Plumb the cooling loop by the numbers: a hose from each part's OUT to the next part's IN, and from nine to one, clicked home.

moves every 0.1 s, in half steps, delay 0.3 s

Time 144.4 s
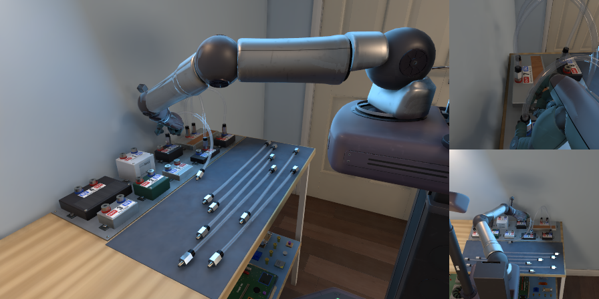C524 R442591494461581544575500567017t517525606i517572607m506544574r490541565l478539559e499516392

R539484439484510501500
R542490428474518502500
R542488428466522502500
R538486432462522500500
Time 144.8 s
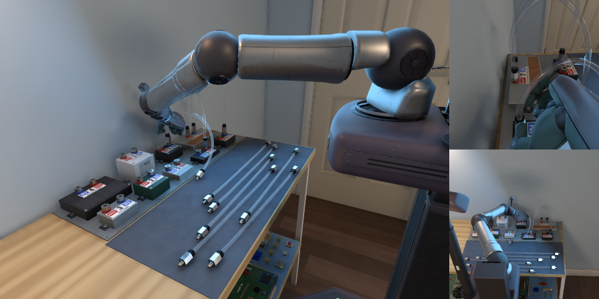C524 R445589492461581543575500566016t517526606i517569607m506544574r490541566l478539559e499512388

R536482439459522500500
R534484443458522499500
R530484447459522497500
R529486449458522496500
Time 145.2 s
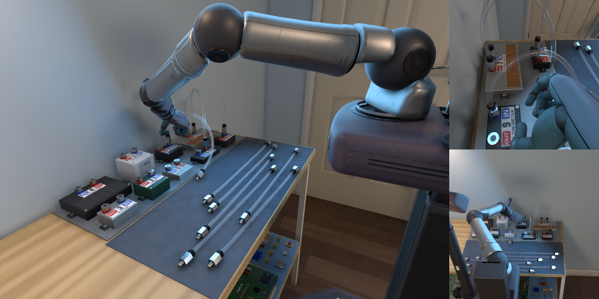C524 R452587479464587533582512557016t517526606i517569607m506544574r490541566l478539559e500501384

R528488451459522494500
R528490454459522494500
R528492457459520494500
R528494460459520494500
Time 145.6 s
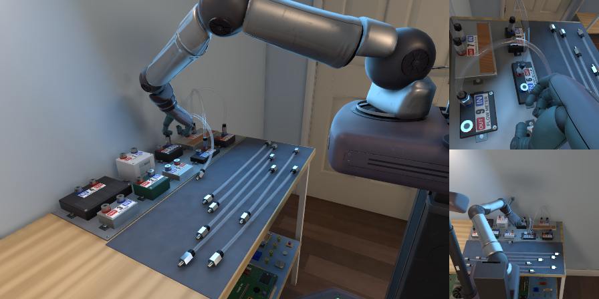C524 R457585469469594516588523541016t517526606i517569607m506544574r490541566l478539559e503491388

R530498461458520493500
R531502463459520492500
R534506463459520492500
R535510464461520490500
